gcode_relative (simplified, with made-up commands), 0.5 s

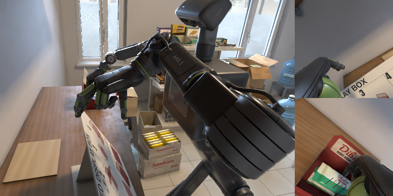R 360 -577 85, -1 0 -100, 100 -7 -1, 26, tips 15 17 124, 15 73 125, 6 44 63, -10 42 56, -22 42 51. L 391 157 331, 25 2 -97, -97 -5 -25, 96, tips 16 12 123, 23 -101 126, 6 -106 126, -10 -40 66, -21 -39 59. Base. Camera 443 634 597, -30 -86 -42, -95 30 7

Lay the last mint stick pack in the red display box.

T1 G91 G1 X6.6 Y-1.3 Z-38.0 A0.0 B0.0 C0.0 S11.0
T1 M100 (thumb) -1.2 -1.3 1.0
T1 M100 (middle) 0.0 1.0 -0.9
T1 M100 (ring) -0.9 0.9 0.3
T2 G91 G1 X0.6 Y-0.1 Z-0.2
